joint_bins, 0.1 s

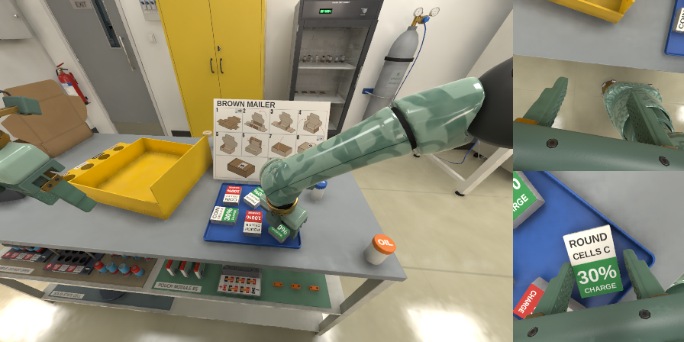R joints 127 3 -129 103 120 -68 147, 469 -38 877, 15 -13 -98, -63 -77 1, 58. L joints 135 88 -91 134 153 -130 90, 350 362 1074, 21 -2 -98, -9 -100 0, 70. Torso joints 259. Base. Head 6 39. Camera 185 9 1304, 77 8 -63, 11 -99 0

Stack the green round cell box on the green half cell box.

128 128 128 128 128 128 128 127 128 128 128 128 128 128 128 163 128 128 128 128 128 128
